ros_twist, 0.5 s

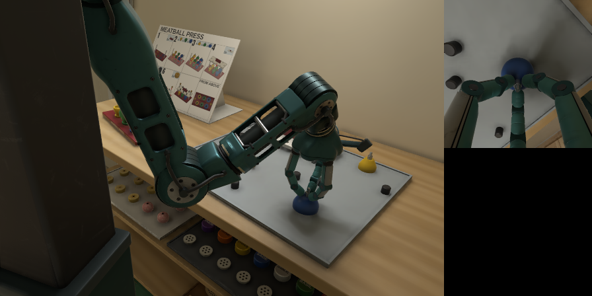R 314 -301 55, 0 0 -100, -95 32 0, 14, tips 0 -15 153, 13 8 153, -13 8 153. Base. Camera -317 -308 468, 84 28 -47, 33 -94 3

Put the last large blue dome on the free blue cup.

twist: {linear: {x: 0.000, y: 0.000, z: 0.000}, angular: {x: 0.00, y: 0.00, z: 0.00}}
gripper: {position: 0.000}
thumb: {thumb_x: 0.000, thumb_y: 0.016, thumb_z: -0.006}
index: {index_x: -0.019, index_y: -0.010, index_z: -0.008}
middle: {middle_x: 0.019, middle_y: -0.011, middle_z: -0.010}
cmd_vel: {linear: {x: 0.000, y: 0.000}, angular: {z: 0.000}}
